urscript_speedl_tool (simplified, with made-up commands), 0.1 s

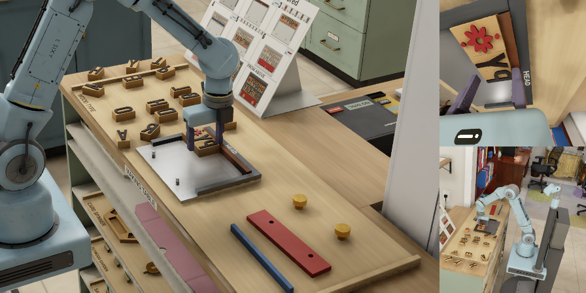R 14 816 1422, 0 100 0, 88 0 48, 60. Camera 860, 1 51 86, 100 -3 0

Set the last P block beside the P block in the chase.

speedl(in_tool([0.013, 0.009, -0.075, 0.00, 0.00, 0.00]), a=5)
rq_move(44)
